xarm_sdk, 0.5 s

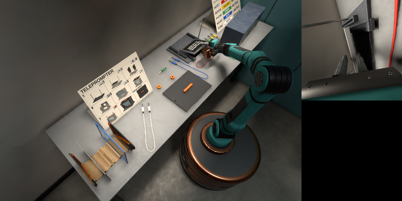R 481 -428 81, 90 -18 -40, -39 8 -92, 26. Base. Camera 216 742 1058, 29 -46 -84, -85 -53 0
arm.set_servo_cartesian([480.6, -427.6, 81.1, -113.4, 0.2, -101.2])
arm.set_gripper_position(203)
base.move(0.0, 0.0, 0.0)

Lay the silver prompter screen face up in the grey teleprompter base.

arm.set_servo_cartesian([485.2, -428.5, 68.5, -113.6, 0.2, -101.2])
arm.set_gripper_position(512)
base.move(0.0, -0.1, 0.0)
